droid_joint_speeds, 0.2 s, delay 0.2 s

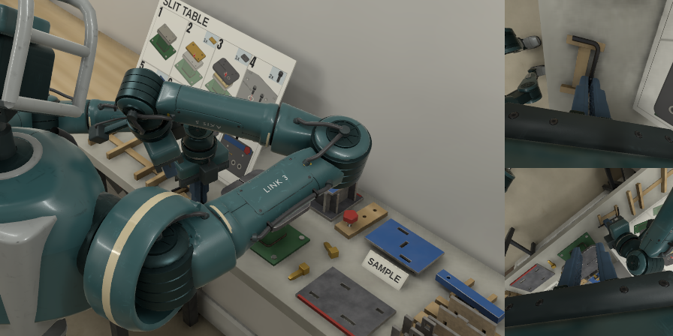R joints 95 23 -76 132 -99 100 142, 333 -24 239, 37 11 -92, 52 80 31, 22. L joints 66 12 -77 77 61 -94 -52, 496 31 19, 3 7 -100, 91 -40 0, 5. Torso joints 425. Base. Camera -498 -694 1070, 67 40 -62, 52 -86 0

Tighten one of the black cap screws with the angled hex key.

[0.00, 0.00, 0.00, 0.00, 0.00, 0.00, 0.00, 0.80, 0.05, 0.01, 0.04, 0.05, 0.04, -0.07, 0.02, 1.00, 0.000, 0.000, 0.000, 0.00]
